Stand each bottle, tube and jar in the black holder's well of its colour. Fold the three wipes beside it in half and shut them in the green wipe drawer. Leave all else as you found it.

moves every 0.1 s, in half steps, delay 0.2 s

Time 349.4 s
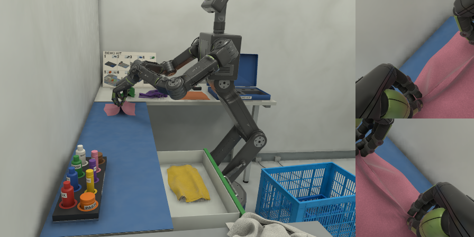C519 R419616689498600500408498460000t516543622i521557625m504557624r487553621l472555609e489580759 L424616649500600500600500496000t515458623i520444625m504444624r487449622l472447610e502577593

R499480498 L504486499
R500486498 L502490499
R500492498
hold
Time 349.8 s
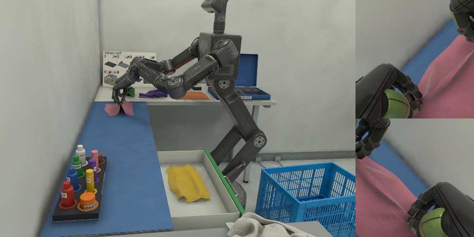C519 R418612689498600500408498460000t516543622i521557625m504557624r487553621l472555609e488578759 L424613649500600500600500496000t515458623i520444625m504444624r487449622l472447610e502576593

L502498500
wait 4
R502488499 L502488499
R502478499 L504478499
R502470499 L505470497
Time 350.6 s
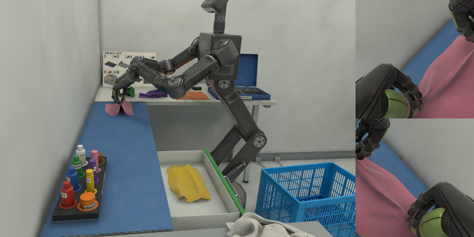C519 R418611689498600500408498460000t516543622i521557625m504557624r487553621l472555609e488578759 L424613649501600500600499496000t515458623i520444625m504444624r487449622l472447610e502576593

R502466499 L505466497
R502460499 L504460499
R500456498 L504456499
R500452498 L505452497
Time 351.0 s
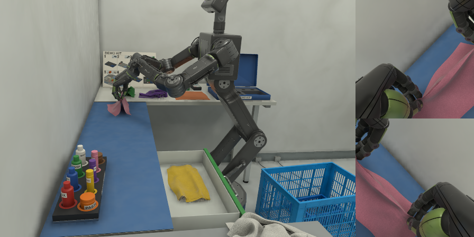C519 R418605689498600500408498460000t516543622i521557625m504557624r487553621l472555609e486576759 L425607649500600500600500496000t515458623i520444625m504444624r487449622l472447610e501574592

R503448495e484476500 L507448498
R512448495 L514448495
R522452495 L524452494e495480486
R535464490 L537468491e505490479
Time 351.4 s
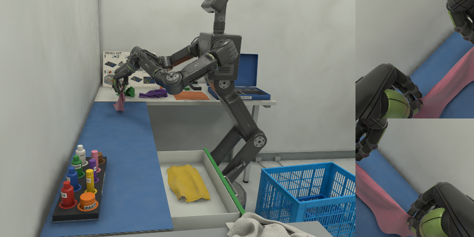C519 R418595688498600499408498460000t516543622i521557625m504557624r487553621l472555609e483572759 L425597648500600500600500496000t515458623i520444625m504444624r487449622l472447610e499570591

R549480487 L550482490e515502475
R555492487 L554494489500502500500e519510472
R555498487500498498500 L555498487
R552498488 L555500487
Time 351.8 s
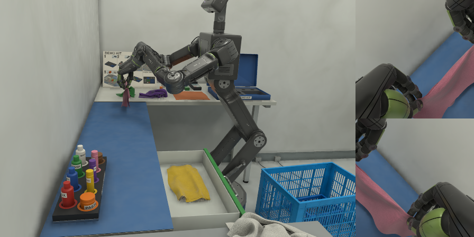C519 R426589686498600500408498460000t516543622i521557625m504557624r487553621l472555609e483570760 L434591647500600500600500496000t515458623i520444625m504444624r487449622l472447610e500569587

R552498488 L554496489500502500500
R552498488 L552498488
R552498488500500498500 L552498490
R548498489 L550498490
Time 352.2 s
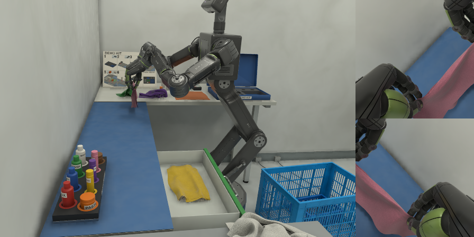C519 R437589684498600500409498460000t516543622i521557625m504557624r487553621l472555609e484572760 L445591644500600500600500494000t515458623i520444625m504444624r487449622l472447610e505571581

R546498489 L546498491500502498500
R544498490 L541500492
R539498491 L539500491
R537498493 L537498493
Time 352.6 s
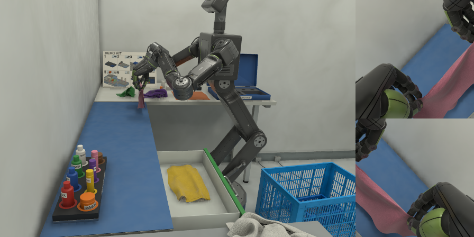C519 R448589682499600500408499460000t516543622i521557625m504557624r487553621l472555609e485574760 L455591642500600500600500494000t515458623i520444625m504444624r487449622l472447610e509573577

R535498492500500498500 L534498494
R531498493 L532498494500502500500
R528498495 L528498495
R526498496 L524498496
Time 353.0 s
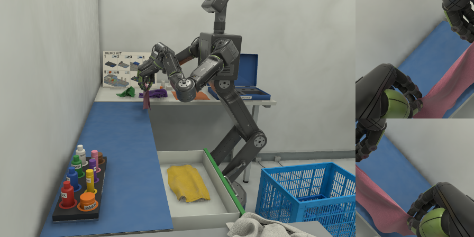C519 R455589680499600500408499460000t516543622i521557625m504557624r487553621l472555609e486576759 L463591640500600500600500493000t515458623i520444625m504444624r487449622l472447610e513574574

R522498495 L521498497
R513498497 L515498498
hold
hold
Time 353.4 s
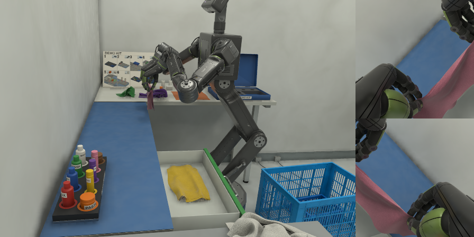C519 R460589679500600500408500460000t516543622i521557625m504557624r487553621l472555609e486577757 L468591639500600500600500493000t515458623i520444625m504444624r487449622l472447610e515575572

hold
hold
hold
L501498502
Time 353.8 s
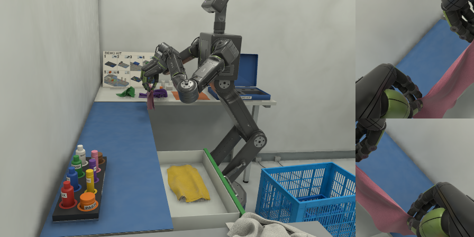C519 R460589679500600500408500460000t516543622i521557625m504557624r487553621l472555609e486577757 L468591639500600500600500493000t515458623i520444625m504444624r487449622l472447610e516575572

hold
hold
hold
hold
